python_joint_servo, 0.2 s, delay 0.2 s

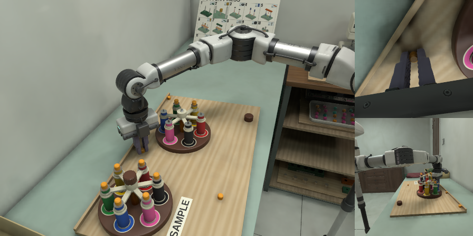R joints 13 95 -97 75 -83 84 -86, 801 255 27, 0 1 -100, -54 -84 -1, 13. Torso joints 523. Base. Camera 406 742 576, 39 -71 -58, -89 -45 -5
arm.servo_j([0.220, 1.659, -1.694, 1.301, -1.447, 1.469, -1.506])
arm.gripper.move(0.013)
torso.move(0.523)
base.move(0.000, 0.000, 0.000)

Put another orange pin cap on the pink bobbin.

arm.servo_j([0.301, 1.757, -1.617, 1.407, -1.375, 1.549, -1.475])
arm.gripper.move(0.000)
